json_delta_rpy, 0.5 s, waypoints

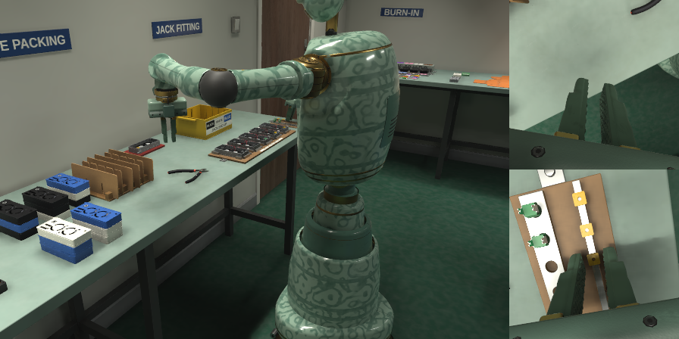R 431 -526 26, 26 -2 -97, -4 -100 1, 19. L 442 410 193, 1 0 -100, -72 -70 -1, 13. Base. Camera -357 1397 607, 42 -82 -38, -89 -46 0

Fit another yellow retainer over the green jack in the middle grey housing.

{"right": {"position": {"x": -0.1, "y": 0.2, "z": -1.4}, "rotation": {"roll": 0.4, "pitch": -0.2, "yaw": -0.1}, "grip": 0.00}, "left": {"position": {"x": 0.0, "y": 0.4, "z": 0.3}}, "base": {"forward": 0.1, "left": 0.1, "turn_left": 0.0}}
